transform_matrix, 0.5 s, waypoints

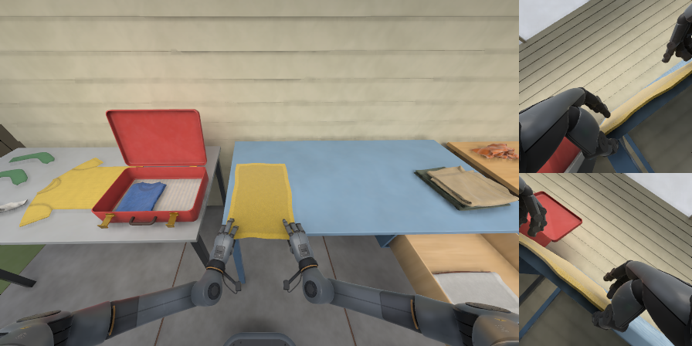R 488 -123 829, 75 14 -65, 63 13 76, 51, tips 17 17 124, 29 101 125, 6 68 125, -14 68 121. L 485 108 826, 75 -14 -64, -63 9 -77, 55, tips 17 -18 124, 26 -75 125, 6 -104 125, -14 -66 121. Base. Head 0 43. Camera 133 0 1507, 73 0 -68, 0 -100 0
right matrix: -0.188 0.633 0.751 0.488 0.982 0.128 0.138 -0.123 -0.009 0.763 -0.646 0.829; gripper: 0.051; thumb: 0.017 0.017 0.124; index: 0.029 0.101 0.125; middle: 0.006 0.068 0.125; ring: -0.014 0.068 0.121
left matrix: -0.169 -0.634 0.755 0.485 -0.985 0.095 -0.141 0.108 0.018 -0.767 -0.641 0.826; gripper: 0.055; thumb: 0.017 -0.018 0.124; index: 0.026 -0.075 0.125; middle: 0.006 -0.104 0.125; ring: -0.014 -0.066 0.121
base: 0.000 0.000 0.000
head: 0.000 0.750

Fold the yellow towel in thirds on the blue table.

right matrix: -0.188 0.633 0.751 0.486 0.982 0.128 0.138 -0.123 -0.008 0.763 -0.646 0.831; gripper: 0.040; thumb: 0.017 0.024 0.124; index: 0.029 0.103 0.125; middle: 0.006 0.059 0.125; ring: -0.014 0.058 0.121
left matrix: -0.169 -0.634 0.755 0.483 -0.985 0.095 -0.141 0.108 0.018 -0.768 -0.641 0.830; gripper: 0.046; thumb: 0.017 -0.023 0.124; index: 0.025 -0.063 0.125; ring: -0.014 -0.057 0.121
base: 0.000 0.000 -0.001
